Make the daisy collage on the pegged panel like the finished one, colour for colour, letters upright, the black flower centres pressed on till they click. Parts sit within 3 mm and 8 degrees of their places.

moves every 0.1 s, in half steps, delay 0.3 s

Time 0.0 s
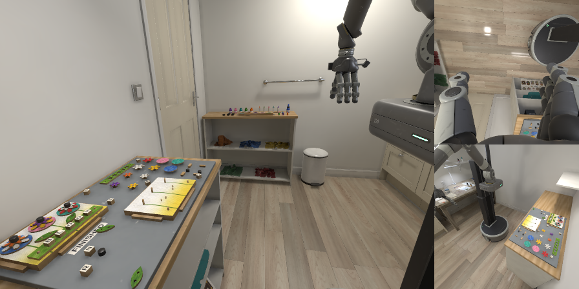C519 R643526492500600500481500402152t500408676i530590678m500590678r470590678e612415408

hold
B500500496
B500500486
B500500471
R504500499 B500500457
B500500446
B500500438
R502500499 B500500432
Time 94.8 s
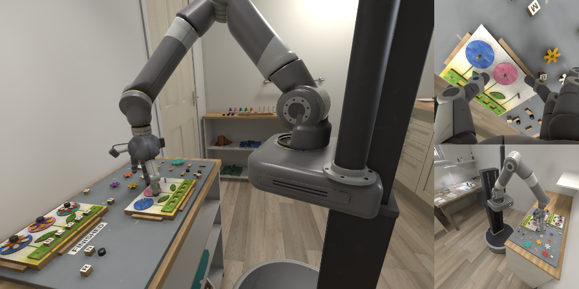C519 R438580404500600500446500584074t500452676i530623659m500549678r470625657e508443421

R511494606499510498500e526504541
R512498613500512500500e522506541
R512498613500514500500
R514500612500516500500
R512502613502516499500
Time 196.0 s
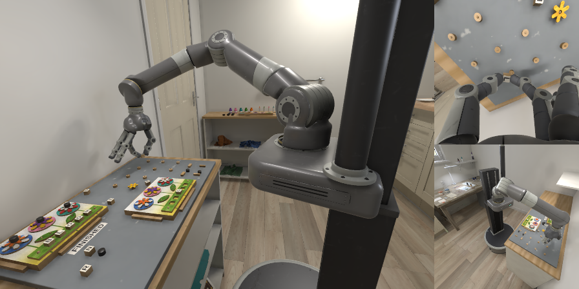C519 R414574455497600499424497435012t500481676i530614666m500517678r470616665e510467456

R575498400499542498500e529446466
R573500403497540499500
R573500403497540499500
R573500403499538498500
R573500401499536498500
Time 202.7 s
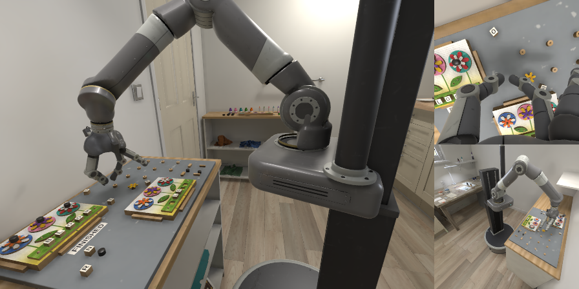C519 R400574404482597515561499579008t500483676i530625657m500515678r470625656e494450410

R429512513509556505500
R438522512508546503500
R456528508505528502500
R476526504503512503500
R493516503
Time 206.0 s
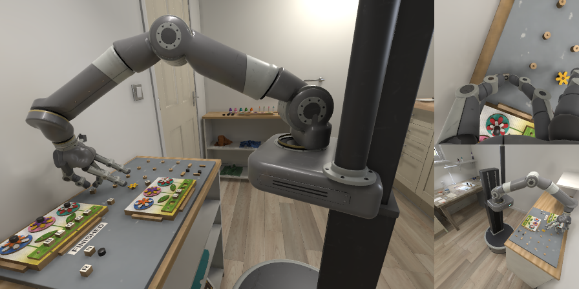C519 R380582411495594534599500513008t500483675i530625657m500514678r470625656e472476395

hold
hold
R499500503485498496500t500491500m500509500
R498502505470496491500
R498502510463496490500
R499504507464496492500
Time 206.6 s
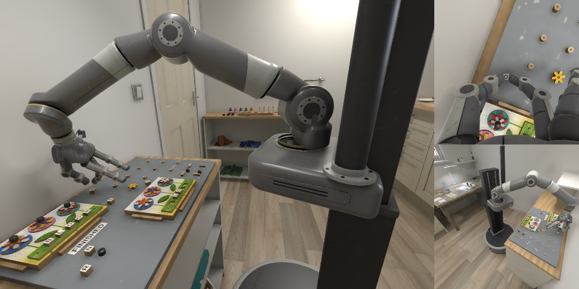C519 R380580411496594534599500512008t500483675i530625657m500514678r470625656e473474396

R499506503471496493500
R499510503478498494500
hold
hold
hold
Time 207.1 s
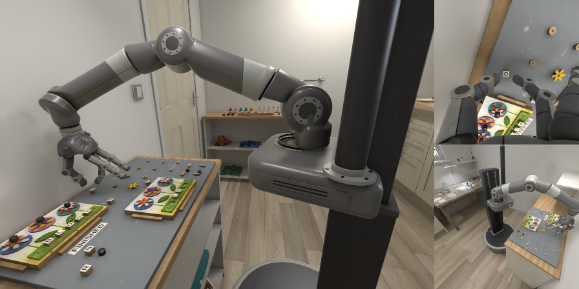C519 R380581412503600504599496517025t500475675i530625657m500523678r470625656e471482410

hold
hold
hold
hold
R501510502
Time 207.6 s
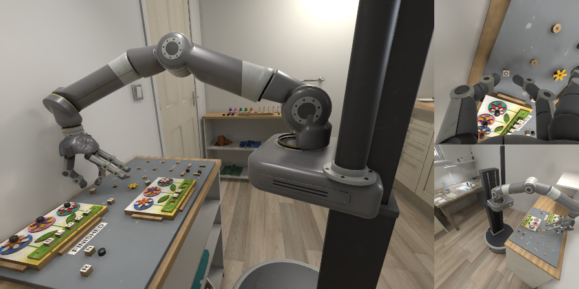C519 R379582412504600501599496517025t500475675i530625657m500523678r470625656e471482411

R500520504
R501524502
R500522500
R500518500
R500514500
hold
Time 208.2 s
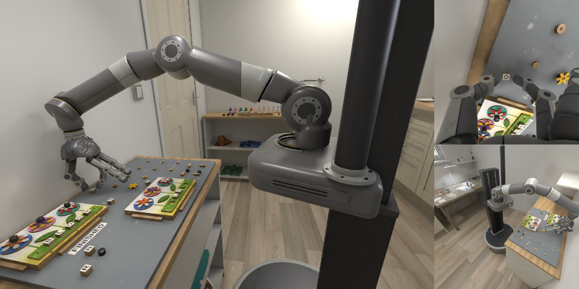C519 R379586412504600501599496517025t500475675i530625657m500523678r470625656e470484411

hold
hold
hold
Rt500503500m500496500
Rt500510500m500490500
Rt500502500i500498502m500496499r500498502
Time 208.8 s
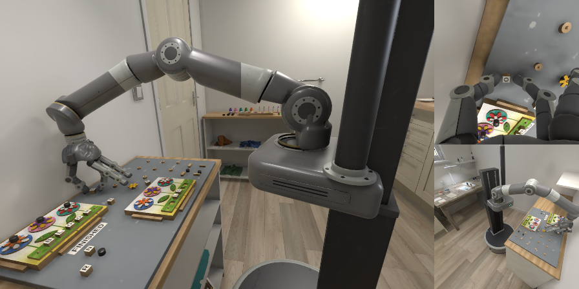C519 R379588412504600501599496517025t500475675i530625657m500523678r470625656e470485411

Rt500501501i500500499m500498500r500500501
Rt500501500i500500499m500498499
Rt500504499i500496503m500493498r500496503
Rr500494506
Ri500495504r500494505
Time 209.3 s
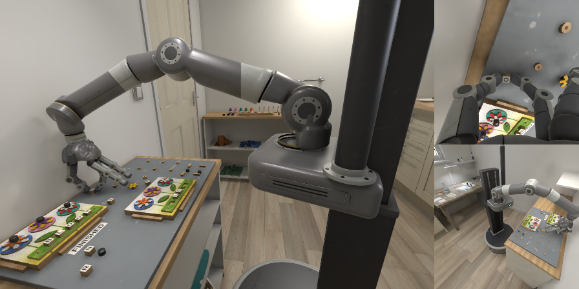C519 R379588412504600501599496517016t500479676i530623658m500517678r470625657e470485411

Ri500493505r500496503
Ri500493505r500496503
Ri500495504r500495503
Ri500496503r500495503
Ri500495504m500496499r500495503
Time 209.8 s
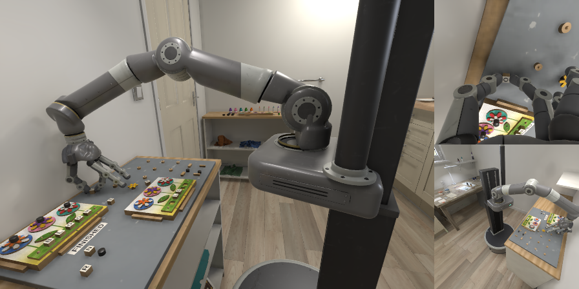C519 R379588412504600501599496517013t500480676i530616663m500515677r470616664e470485411

Ri500495504r500494504
Ri500494504
hold
hold
R500484500
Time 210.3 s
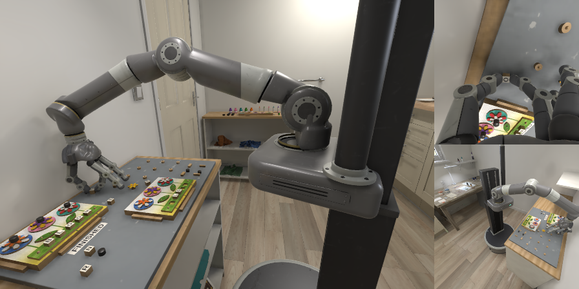C519 R379588412504600501599496517013t500480676i530609669m500516678r470608670e470485411

R503466501
R511446500
R523440499500502500500
R550450496499506498500
R576470495499508498500e554420518
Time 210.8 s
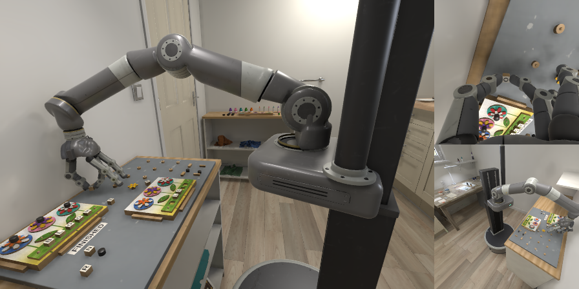C519 R380583412503600501599497517013t500480676i530606671m500516678r470606671e471483411

R595484492500510500500e563414519
R608492493500512500500
R618498490499514498500
R622500489499516498500e571426482
R624500490499516498500e570428455
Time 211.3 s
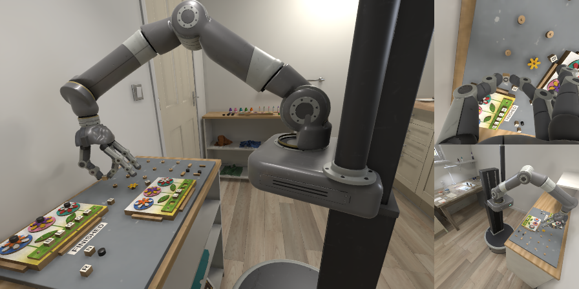C519 R398574410503600501599497510013t500480676i530606671m500515678r470606671e483463413

R624500490498516496500e566434436
R624500490498518496500e565442435
R622500491501516497500e570450450
R616500491501514497500e569460472
R605504492499512498500
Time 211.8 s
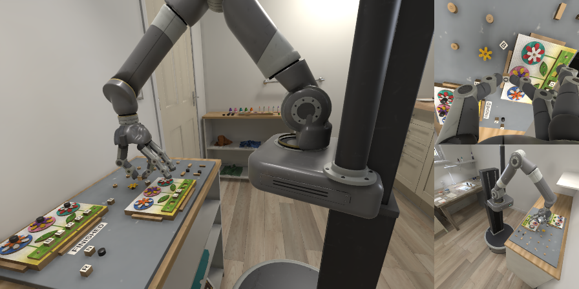C519 R435574407503600499600497493013t500480676i530606671m500515678r470606671e507439401

R586514493499510498500
R567524495
R544530496500502496500e498500486
R523528497e485506485
R508522499e483506492
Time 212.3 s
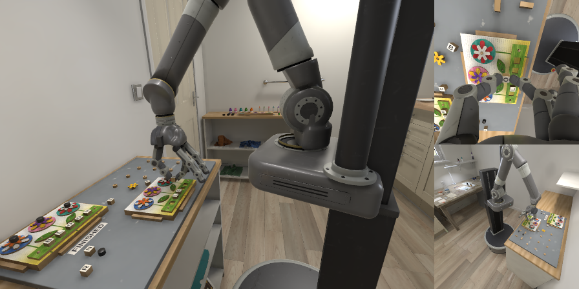C519 R460576404502600499598498482013t500480676i530606671m500516678r470606671e521431397

R503510501500500500500
hold
hold
hold
R500500500
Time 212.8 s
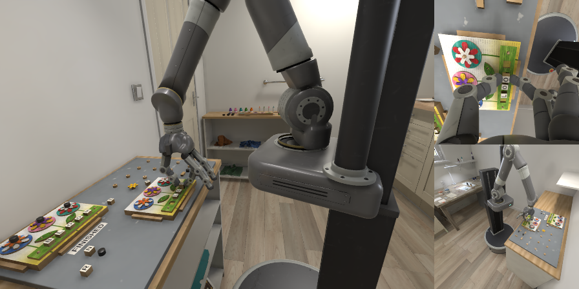C519 R465581404503600499598496482013t500480676i530606671m500516678r470606671e519432395

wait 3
R500502500
R500504500
R500504500e493502490
R500504500e494502487
R500506500e493502490
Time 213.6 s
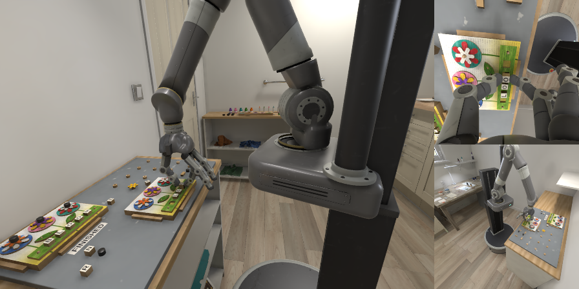C519 R465581404503600499598496482013t500480676i530606671m500515678r470606671e519432395

R501508502e491504493
hold
R500502500
hold
hold
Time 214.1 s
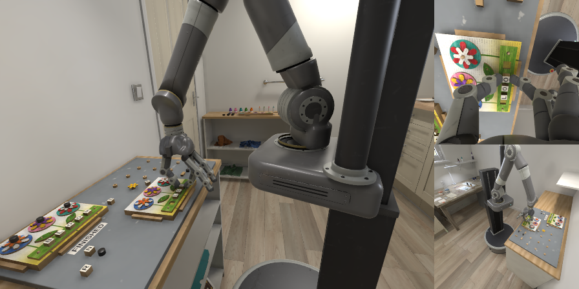C519 R465583404503600499598496482013t500480676i530606671m500516678r470606671e517432392

Rt500502499m500497499
Rt500499500m500499500
Rt500498500m500502500
Rt500497500m500503500
Rt500496500m500504500
Rt500497500i500504497m500505500r500504497
Ri500511493m500504500r500511492
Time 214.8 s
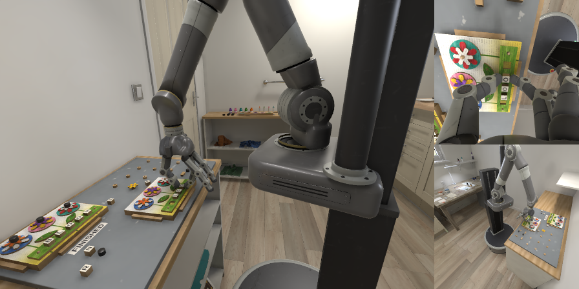C519 R464583404503600499598496482015t500478676i530606671m500516678r470606671e517432392

Ri500513491m500503500r500514490
Ri500512492r500512491
Ri500508494r500508494
Ri500505496r500505496
Ri500502498
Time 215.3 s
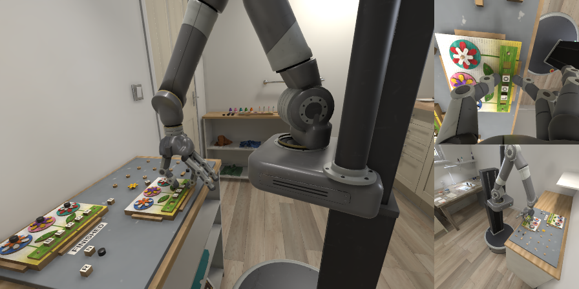C519 R464583404503600499598496482024t500475676i530615665m500522678r470615664e517432392

R498492501i500501499
R497474503i500503498e518492490
R482464510500490500500i500504496e518494490
R460464517500472500500i500502498r500501499
R437472530500452500500
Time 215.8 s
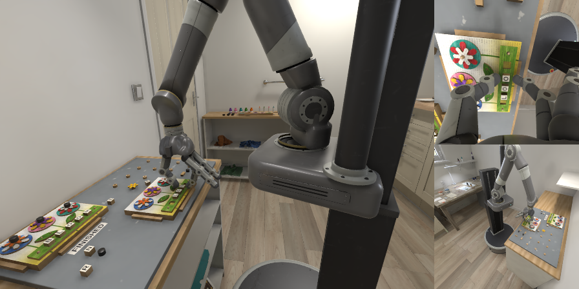C519 R464582404503600499598496482025t500475676i530622660m500523678r470624658e517432392

R421486539500432500500
R415496541500420500500
R415500541500418500500
R419502539501422502500
R426508536501432502500
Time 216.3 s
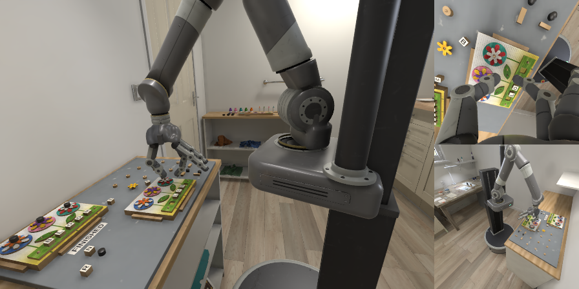C519 R452574410504600500598497517025t500475676i530625657m500523678r470625657e515434394

R438516529501448502500
R453524522501464502500
R470528515501478502500
R485526506
R494518502
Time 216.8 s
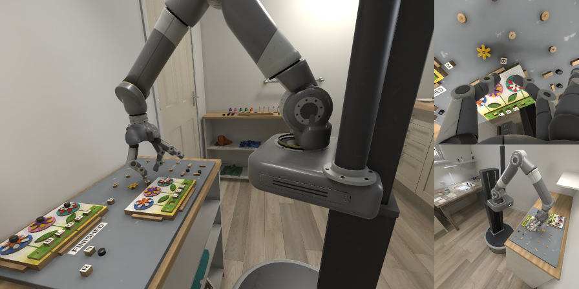C519 R431576421503600503566496575025t500475676i530625657m500523678r470625657e501442402

hold
hold
hold
hold
hold
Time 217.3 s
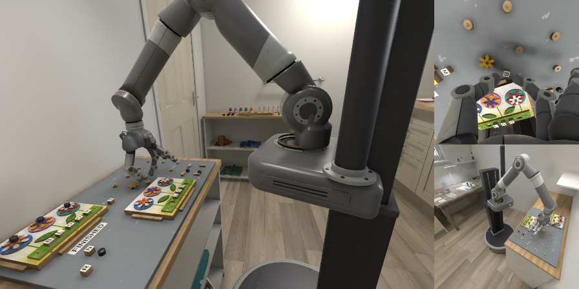C519 R426582423502600503559496581025t500475676i530625657m500523678r470625657e496447404

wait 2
R501510502
R503520501498498501500
R503524501
R500522500
R499518498
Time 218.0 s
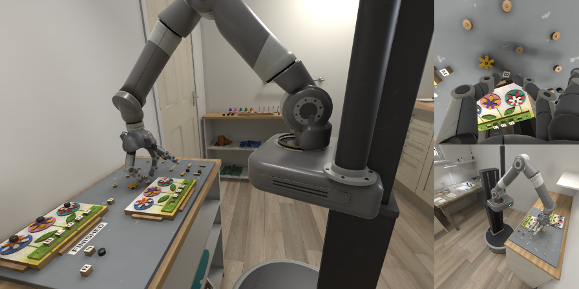C519 R427583423502600503559496581025t500475676i530625657m500523678r470625657e496447404

R500512500
R500506500
hold
R500500500
hold
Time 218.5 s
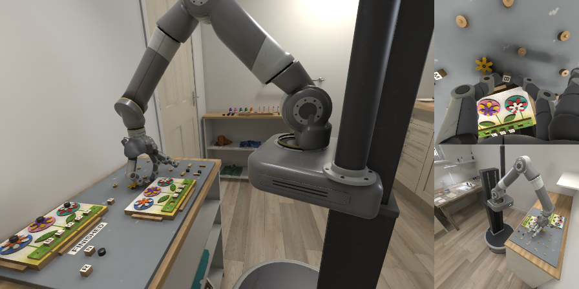C519 R427588423502600502558497581025t500475676i530625657m500523678r470625657e494449405

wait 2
Rt500508500m500492500
Rt500501500m500498500r500499501
Rt500504499i500494505m500494498r500494505
Rt500505500i500500499m500495500r500501500
Rt500504500i500501499m500497500
Rt500499500m500501500
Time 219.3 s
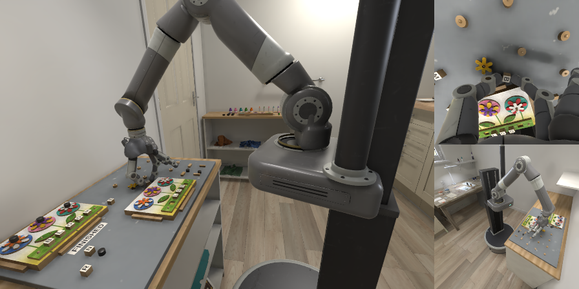C519 R427588423502600502558497581017t500478676i530625657m500519678r470625657e494449405

Rt500501499i500498502m500496498r500498502
Rt500502499i500493506r500493506
Rt500504499i500493506m500495499r500493506
Ri500492506r500492506
Ri500492506r500492506
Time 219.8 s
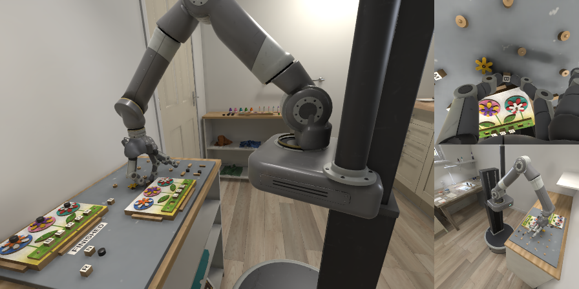C519 R427588423502600502558497581014t500480676i530624657m500517677r470624657e494449405

Ri500492506m500495498r500492506
Ri500492505r500492505
Ri500495503r500495503
hold
Ri500498501r500498501
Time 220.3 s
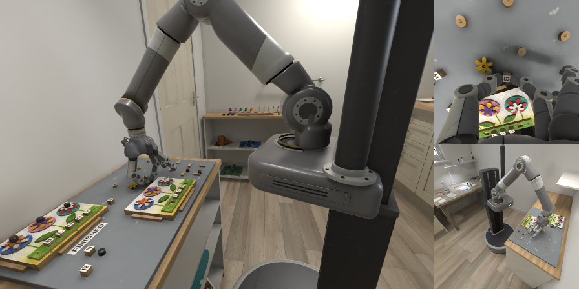C519 R427588423502600502558497581013t500481676i530612667m500516678r470612667e494449405

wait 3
R500484500
R502466499
R506448493500494500500
R516438482500484500500
R533448462500454500500
